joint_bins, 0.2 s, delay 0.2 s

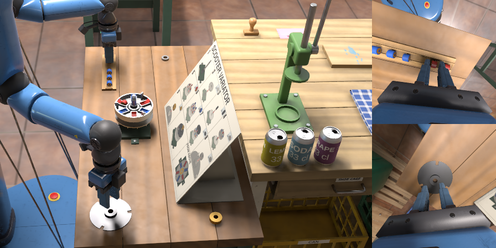R joints 40 -5 103 0 -97 0, 328 -427 72, 0 0 -100, 65 76 0, 28. L joints 13 -15 105 0 -90 -9, 332 276 33, 0 0 -100, -8 100 0, 23. Torso joints 830. Base. Camera 357 -1367 1169, 12 74 -66, 99 -12 6

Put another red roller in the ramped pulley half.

128 128 128 128 128 128 77 128 128 128 128 128 128 0 128 128 128 128
